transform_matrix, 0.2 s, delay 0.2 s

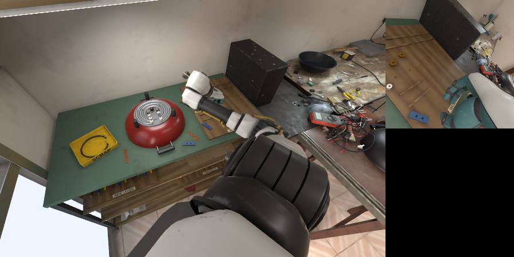R 342 -584 175, 0 0 -100, -21 -98 0, 23, tips 15 28 124, 24 66 126, 6 66 125, -10 40 66, -21 39 59. Base. Head -51 51. Camera 38 -65 732, 40 -49 -78, -78 -63 0
matrix: 0.978 -0.208 0.003 0.342 -0.208 -0.978 -0.002 -0.584 0.004 0.001 -1.000 0.175; gripper: 0.023; thumb: 0.015 0.028 0.124; index: 0.024 0.066 0.126; middle: 0.006 0.066 0.125; ring: -0.010 0.040 0.066; little: -0.021 0.039 0.059
base: 0.000 0.000 0.000
head: -0.890 0.888

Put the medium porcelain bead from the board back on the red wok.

matrix: 0.978 -0.208 0.006 0.339 -0.208 -0.978 -0.005 -0.582 0.007 0.003 -1.000 0.177; middle: 0.006 0.066 0.126
base: 0.006 -0.008 0.010
